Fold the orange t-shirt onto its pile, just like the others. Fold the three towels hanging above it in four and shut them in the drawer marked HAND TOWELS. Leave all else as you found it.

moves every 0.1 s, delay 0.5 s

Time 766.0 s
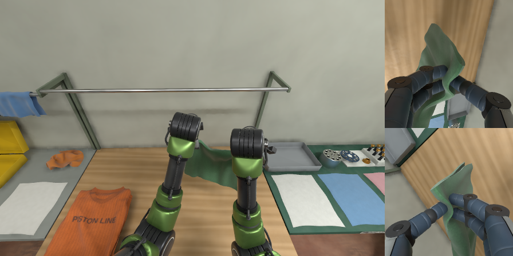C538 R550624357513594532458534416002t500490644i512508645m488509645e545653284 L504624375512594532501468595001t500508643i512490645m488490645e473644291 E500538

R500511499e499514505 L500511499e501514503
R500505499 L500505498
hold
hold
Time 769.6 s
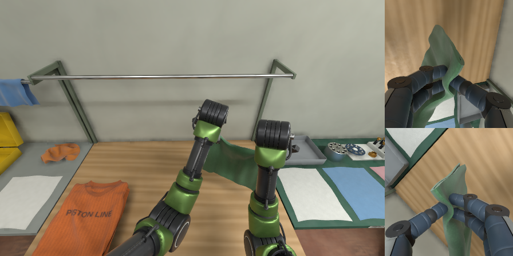C539 R570625358512597522447525419001t500490644i512508645m488509645e554651289 L527625384511597523512476596001t500508643i512490645m488490645e484633298 E500538

R522513499498505500500 L527512505499504500500
R519514498499505500500 L524513504499504500500
R517515498499504500500 L521514503499504500500
R515515498499504500500 L517515503499504500500
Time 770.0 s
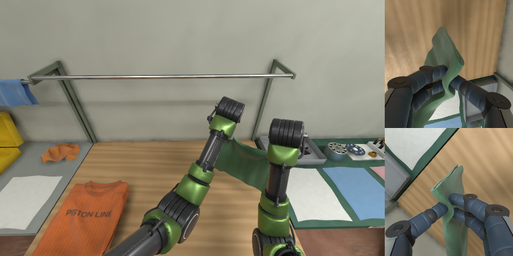C539 R581629358511598517441521422001t500490643i512508645m488509645e560651289 L541628388511598517519481596001t500508643i512490646m488490645e490625301 E500538

R512516498499503500500 L515515502499503499500
R509517498 L512516501
R507517498500502500500 L509516501500502499500
R504517497 L507517500500502500500
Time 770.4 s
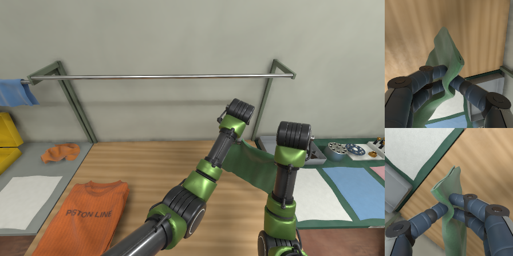C539 R589634358512598514436518426001t500491643i512508645m488509645e564652287 L551633390511598515524483595001t500508643i512490646m488490645e494620302 E500538

R501517497 L504517500500502500500
R497519494501501499500 L502519498
R493522491502500498500 L499520497501501499500
R488525487503500497500 L494524493502500498500
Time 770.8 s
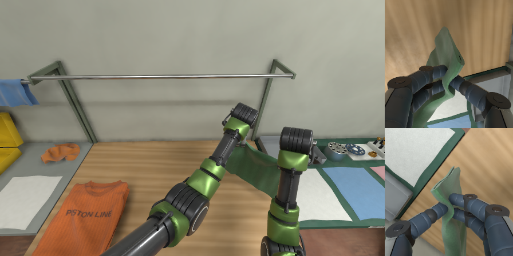C539 R594639357512599513433517428001t500491643i512508645m488509645e565654284 L556639391512598513527484595001t500508643i512490646m488490645e496617302 E500538

R485527485503500497500 L489526489503500497500
R484528484503500496500 L485528485503500497500
R484528484503500497500 L483529483503500497500
R485527483503500497500 L483529483503500497500
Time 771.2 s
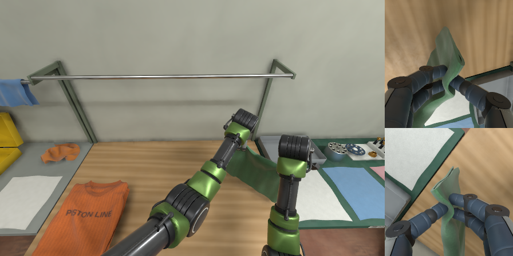C539 R595647356512598513432518429001t500491643i512508645m488509645e565657279 L559646392512599512529485594001t500508643i512490646m488490645e497617302 E500538

R485526483503500497500 L484528483503500497500
R484525483503500497500 L484526483503500497500
R483525483503500498500 L483525482503500497500
R483525482503500498500 L482525482503500497500
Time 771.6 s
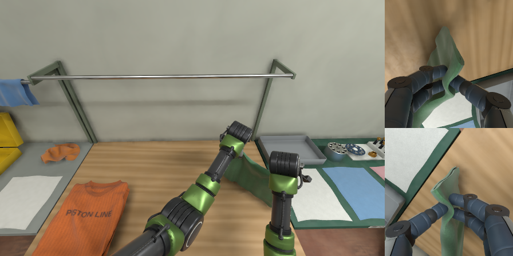C538 R590657352516597516433523429001t500491643i512508645m488509645e561662267 L555656388515598515529481594001t500508643i512490646m488490645e493627297 E500538

R483524482503500498500 L482525482503500497500
R483523482503500497500 L482524481503500497500
R482523482503500497500 L482524481503500497500
R482523482503500497500 L481523481
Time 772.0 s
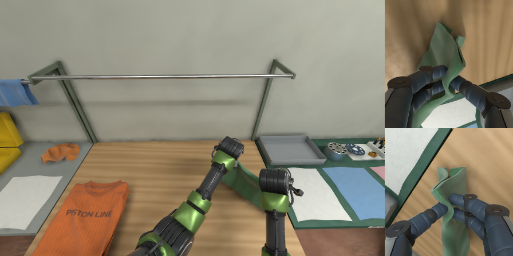C538 R586665347519596519434527430001t500490643i512508645m488509645e558666253 L551665383518597519528477593001t500508643i512490646m488490645e486639290 E500538

R482523481 L481523481502500498500
R482522481502500498500 L481522480503500497500
R482521481503500498500 L481523480503500497500
R482520481503500497500 L481522480503500497500
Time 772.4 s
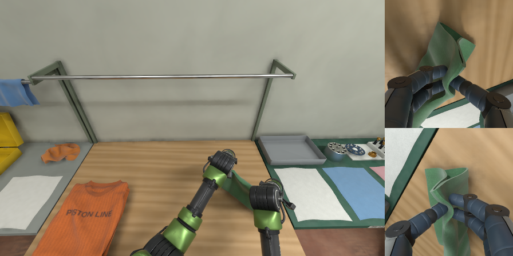C538 R580675340522595523435532431001t500490643i512508645m488509645e557668240 L544675377522595523527471592001t500508643i512490646m488490645e479649281 E500538

R482520481503500497500 L481521480503500497500
R482520481503500497500 L481520480503500497500
R482520481503500497500 L480520480503500497500
R482519481503500497500 L480519480503500497500
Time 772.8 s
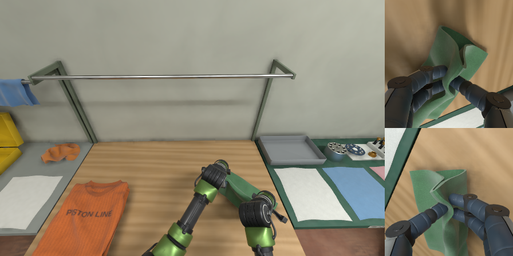C538 R573684334525593526436536432001t500490643i512508645m488509645e558667228 L538683370525593526526468591001t500508643i512490645m488490645e472656272 E500538

R483518482503500498500 L481518481503500497500
R484516483503500498500 L483516482503500497500
R485515484502500498500 L484515483503500498500
R486513485502500498500 L486513484503500498500
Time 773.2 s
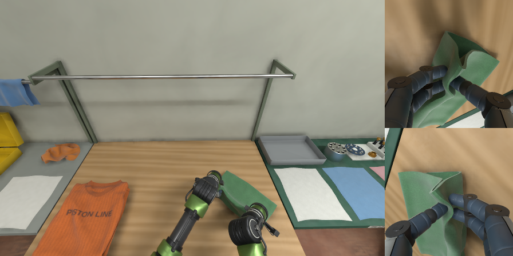C538 R568690328528591529437541434001t500490643i512508644m488509645e561666219 L532690364528592529525464590001t500508643i512490645m488490645e465662262 E500538

R488511487501500498500 L487512486502500498500
R490509489502500498500 L489510488502500498500
R491507490 L490508490
R493506492501500499500 L492506492501500499500
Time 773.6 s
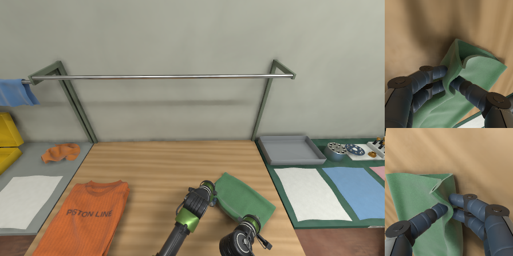C538 R562697322531589533439546436001t500490644i512508644m488509645e567664213 L525697357531589533523460588001t500508643i512490645m488490645e458665253 E500538

R494504493 L494504493501500499500
R496503495 L496503495
R497502496 L497502496
R498501498
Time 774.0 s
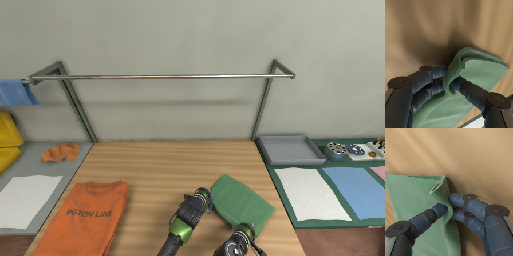C538 R558701318534587535440549437001t500490644i512508644m488509645e571663212 L521702353534587535522457587001t500508643i512490645m488490645e453667246 E500538

hold
hold
hold
R500499499501500499500
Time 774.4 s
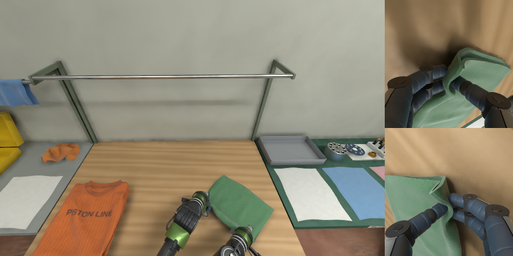C538 R556703316534587536440549437001t500490644i512508644m488509645e573663212 L519703351534587536522456587001t500508643i512490645m488490645e451667242 E500538

hold
hold
L499499500
hold
hold
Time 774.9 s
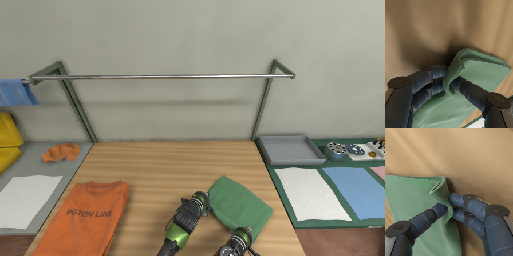C538 R555703315534587535440549437001t500490644i512508644m488509645e573663213 L519704350534587536522456587001t500508643i512490645m488490645e450667242 E500538

hold
E498502
E481517
E455541
E431562
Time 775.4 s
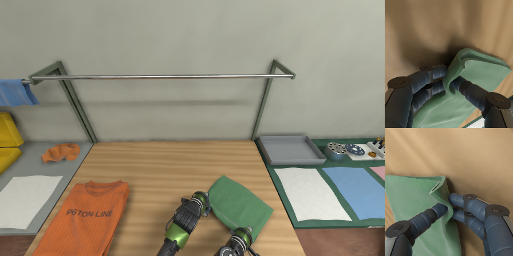C538 R555703315535587536441550437001t500490644i512508644m488509645e574663213 L519704351534587536522456587001t500508643i512490645m488490645e450667242 E500538

E425567
E442552
hold
hold
hold
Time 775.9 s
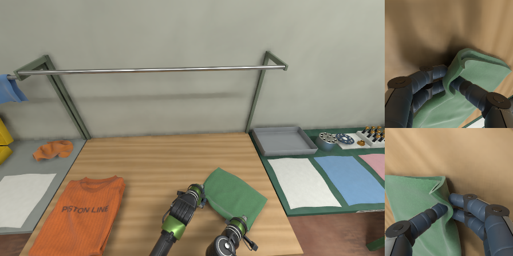C540 R552702318533587537443550435001t500490644i512508644m488509645e574662215 L514703351533587537518456588001t500508643i512490645m488490645e450666240 E498540

hold
hold
hold
R500500498 L500499498501500500500
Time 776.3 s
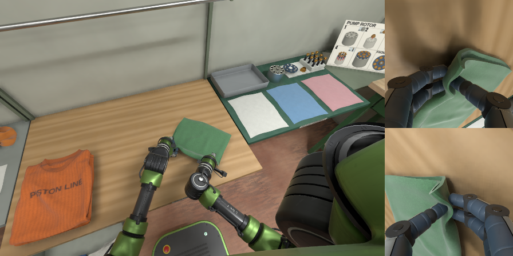C556 R523696330521587545464550421001t500490644i512508644m488509645e573656239 L477696352521587545492456589001t500508643i512490645m488490645e447660227 E481555

R499500496501500500500 L499500496502500499500
R498500494502500499500 L498500494503500499500
R497499492504500499500 L497500491504500499500
R496499490504500498500 L496499490505501498500
R495500489505500498500 L495500488505501498500
R495500488505500498500 L495500489505500498500
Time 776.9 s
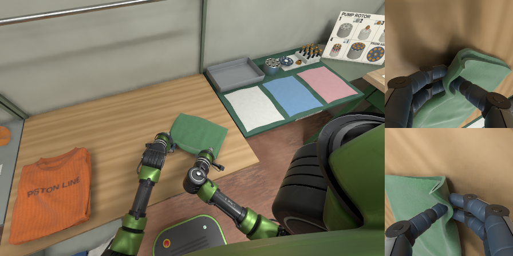C556 R521696331520587546465550421001t500490644i512508644m488509645e573655240 L475696351520587546491455589001t500508643i512490645m488490645e447660226 E480556

R496501488505500498500 L495500488505500498500
R496501489504500498500 L495500489505500498500
R496501490504500498500 L496501490504500498500
R497500492 L497500492503500498500
